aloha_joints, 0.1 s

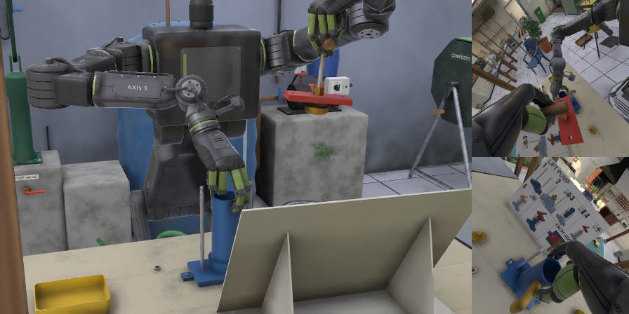R joints 90 41 -92 108 58 -67 58, 528 -115 160, 1 -2 -100, 97 26 1, 65, tips 15 5 125, 23 85 125, 6 84 125, -10 40 66, -21 39 60. L joints 114 22 -77 51 127 -98 -48, 519 94 446, -1 0 -100, 4 100 0, 0, tips 12 -41 122, 24 -52 124, 6 -50 123, -10 -43 56, -22 -42 51. Torso joints 406. Base. Camera 1591 -519 612, -89 35 -30, 36 93 1
[1.990, 0.380, -1.344, 0.893, 2.209, -1.717, -0.836, 0.00, 0.012, -0.041, 0.122, 0.024, -0.052, 0.124, 0.006, -0.050, 0.123, -0.010, -0.043, 0.056, -0.022, -0.042, 0.051, 1.575, 0.724, -1.601, 1.889, 1.007, -1.176, 1.020, 0.67, 0.015, 0.005, 0.125, 0.023, 0.085, 0.125, 0.006, 0.084, 0.125, -0.010, 0.040, 0.066, -0.021, 0.039, 0.060, 0.406, 0.000, 0.000, 0.000]

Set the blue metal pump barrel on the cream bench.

[1.994, 0.379, -1.342, 0.888, 2.212, -1.719, -0.835, 0.00, 0.025, -0.070, 0.107, 0.018, -0.030, 0.113, 0.005, -0.044, 0.120, -0.010, -0.042, 0.056, -0.021, -0.041, 0.051, 1.575, 0.724, -1.601, 1.891, 1.006, -1.176, 1.021, 0.60, 0.015, 0.007, 0.125, 0.023, 0.080, 0.125, 0.006, 0.079, 0.125, -0.010, 0.041, 0.066, -0.021, 0.039, 0.060, 0.406, 0.000, 0.000, 0.000]
